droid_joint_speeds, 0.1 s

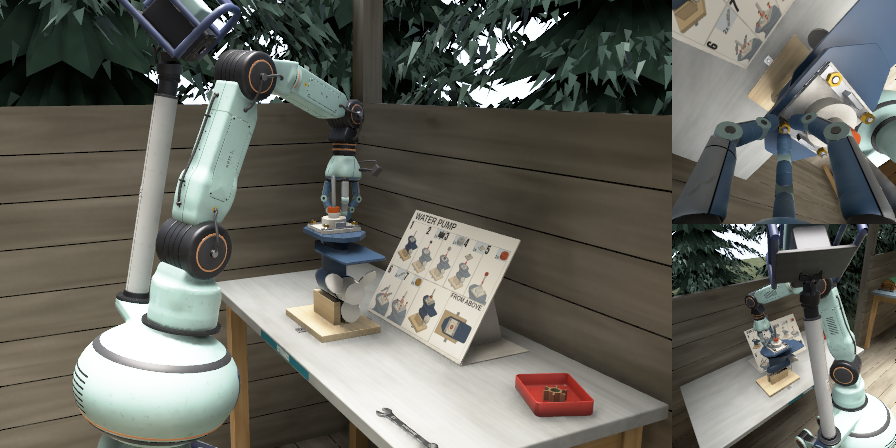R joints -22 4 97 -7 75 -166, 384 130 995, -9 -9 -99, -98 -16 10, 16, tips 0 -15 146, 13 8 147, -14 9 147. Torso joints 141. Base. Camera -430 -1376 1313, 46 87 -20, 88 -47 0

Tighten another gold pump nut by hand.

[0.00, 0.00, 0.00, 0.00, 0.00, 0.00, 1.00, 0.000, 0.036, 0.001, -0.021, -0.022, 0.002, -0.036, 0.012, 0.005, 0.000, 0.000, 0.000, 0.00]
